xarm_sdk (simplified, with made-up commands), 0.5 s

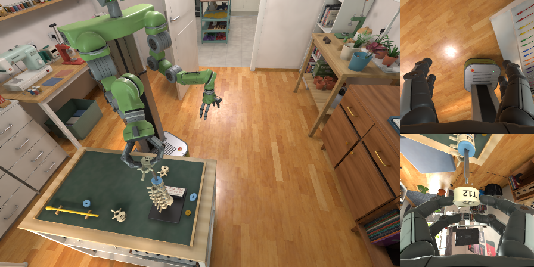R 688 -421 386, 53 -38 -76, 58 81 0, 38, tips 18 -27 131, 18 27 131, -18 20 128, -18 -20 129. L 469 195 94, 0 0 -100, 0 -100 0, 126, tips 18 74 147, 18 -74 147, -18 -74 147, -18 74 147. Base. Camera 1051 -551 877, -47 51 -72, 77 63 -6
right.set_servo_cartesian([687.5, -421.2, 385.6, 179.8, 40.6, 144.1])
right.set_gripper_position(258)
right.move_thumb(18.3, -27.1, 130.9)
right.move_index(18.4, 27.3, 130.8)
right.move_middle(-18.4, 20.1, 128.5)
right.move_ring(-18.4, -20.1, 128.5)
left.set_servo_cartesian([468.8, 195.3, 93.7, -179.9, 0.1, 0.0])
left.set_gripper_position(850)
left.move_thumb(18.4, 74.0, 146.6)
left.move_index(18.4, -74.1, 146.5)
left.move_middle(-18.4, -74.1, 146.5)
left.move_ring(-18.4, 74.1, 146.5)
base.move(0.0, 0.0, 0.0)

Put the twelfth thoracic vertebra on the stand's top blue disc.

right.set_servo_cartesian([686.1, -421.3, 360.4, 179.6, 43.4, 139.2])
right.set_gripper_position(160)
right.move_thumb(18.3, -22.6, 129.2)
right.move_index(18.4, 19.2, 128.4)
right.move_middle(-18.4, 19.9, 128.3)
right.move_ring(-18.4, -20.0, 128.6)
